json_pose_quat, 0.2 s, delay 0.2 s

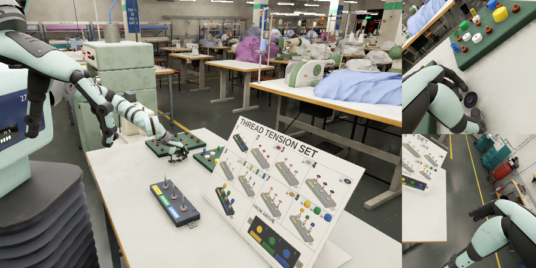R 467 -309 1225, 0 0 -100, 100 0 0, 81, tips 13 -10 103, 18 89 104, 3 90 105. L 408 437 798, 9 -11 -99, -71 -71 1, 21, tips 13 -16 91, 14 -63 91, 5 -37 62. Base. Camera 664 -575 1336, -14 92 -37, 99 15 -1
{"right": {"position": [0.467, -0.309, 1.225], "rotation": [0.001, -0.707, -0.707, -0.001], "gripper": 0.081, "thumb": [0.013, -0.010, 0.103], "index": [0.018, 0.089, 0.104], "middle": [0.003, 0.090, 0.105]}, "left": {"position": [0.408, 0.437, 0.798], "rotation": [0.034, 0.922, -0.380, 0.063], "gripper": 0.021, "thumb": [0.013, -0.016, 0.091], "index": [0.014, -0.063, 0.091], "middle": [0.005, -0.037, 0.062]}, "base": [0.000, 0.000, 0.000]}

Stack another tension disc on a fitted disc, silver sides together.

{"left": {"position": [0.408, 0.437, 0.796], "rotation": [0.036, 0.922, -0.380, 0.059], "gripper": 0.014, "thumb": [0.014, -0.021, 0.091], "index": [0.015, -0.057, 0.092]}}
